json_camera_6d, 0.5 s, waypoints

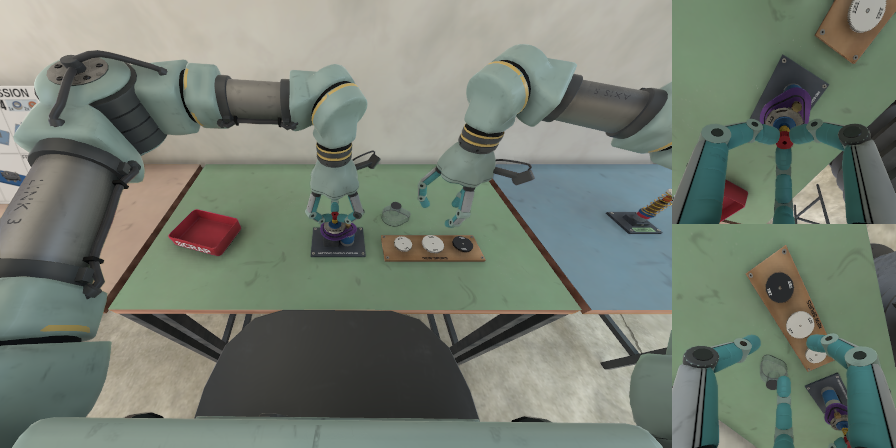R 238 -34 491, 0 67 75, -87 37 -33, 61, tips 0 -39 146, 33 19 147, -33 19 147. L -3 -14 499, 0 67 74, 87 37 -34, 13, tips 0 15 132, 12 -7 132, -12 -8 133. Base. Head 0 48. Camera 454, 0 -66 -75
{"right": {"position": [0.238, -0.034, 0.491], "rotation": [0.498, 0.646, -0.578, -0.867, 0.373, -0.329], "gripper": 0.061, "thumb": [0.000, -0.039, 0.146], "index": [0.033, 0.019, 0.147], "middle": [-0.033, 0.019, 0.147]}, "left": {"position": [-0.003, -0.014, 0.499], "rotation": [0.501, -0.644, 0.578, 0.866, 0.372, -0.335], "gripper": 0.013, "thumb": [0.000, 0.015, 0.132], "index": [0.012, -0.007, 0.132], "middle": [-0.012, -0.008, 0.133]}, "base": [0.000, 0.000, 0.000], "head": [0.008, 0.840]}

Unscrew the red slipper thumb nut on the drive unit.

{"right": {"position": [0.238, -0.034, 0.491], "rotation": [0.498, 0.647, -0.578, -0.867, 0.373, -0.329], "gripper": 0.061, "thumb": [0.000, -0.040, 0.147], "index": [0.033, 0.019, 0.147], "middle": [-0.034, 0.019, 0.147]}, "left": {"position": [-0.003, -0.015, 0.498], "rotation": [-0.626, -0.579, 0.523, 0.780, -0.469, 0.414], "gripper": 0.001, "thumb": [0.000, 0.009, 0.128], "index": [0.004, -0.003, 0.127], "middle": [-0.004, -0.001, 0.126]}, "base": [0.000, 0.000, 0.000], "head": [0.008, 0.840]}
